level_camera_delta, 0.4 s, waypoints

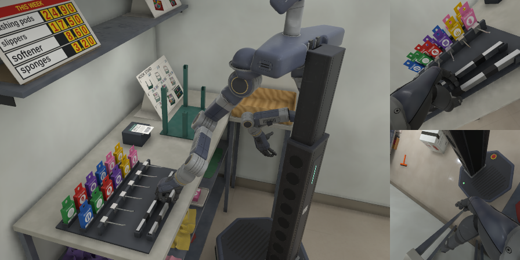R 439 965 1490, 68 43 59, 8 76 -64, 96, tips 15 -12 123, 21 106 124, 4 106 125, -13 107 122, -28 104 102. L -92 901 974, 0 100 0, 96 0 -29, 25, tips 15 -27 124, 24 -67 125, 6 -67 125, -10 -40 66, -21 -39 60. Base. Camera 944, 1 51 86, 100 -1 0

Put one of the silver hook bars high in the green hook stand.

R500500500 L500507500500500500496t500496500i500503500m500504500r500500500l500500500 B500500500
